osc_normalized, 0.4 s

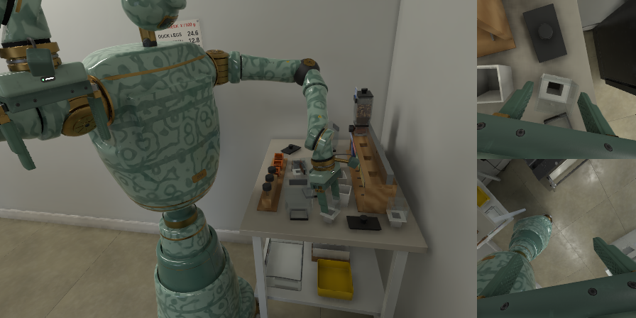R 250 -341 456, 0 0 -100, 0 -100 0, 110. L 481 219 72, 21 -2 -98, -7 -100 0, 70. Base. Camera 730 -490 610, -58 68 -45, 79 61 -10

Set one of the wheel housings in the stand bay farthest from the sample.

[0.000, 0.000, 0.000, 0.000, 0.000, 0.000, -1.00, -0.002, 0.003, 0.007, 0.000, 0.000, 0.000, 0.15, 0.000, 0.000, 0.000]
